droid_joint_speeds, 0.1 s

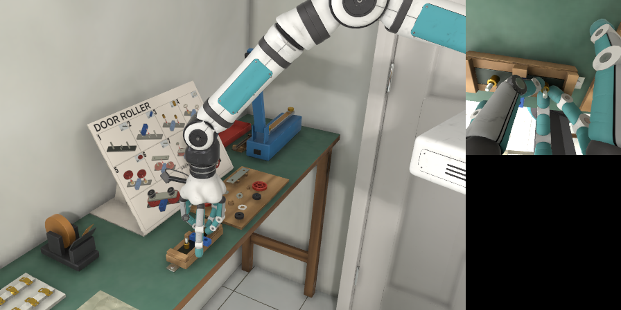R joints -39 64 75 0 40 158, 545 399 29, 0 0 -100, -48 -88 0, 7, tips 0 -11 147, 89 -29 145, 8 11 147, -6 8 147, -89 -29 145. Torso joints 770. Camera -153 959 665, 65 -61 -44, -68 -73 1

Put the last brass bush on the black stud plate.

[-0.01, -0.01, 0.00, 0.00, 0.01, 0.01, 1.00, -0.010, -0.030, 0.020, 0.000, 0.000, 0.000, 0.029, 0.040, 0.030, -0.011, 0.010, 0.019, 0.000, 0.000, 0.000, 0.000]
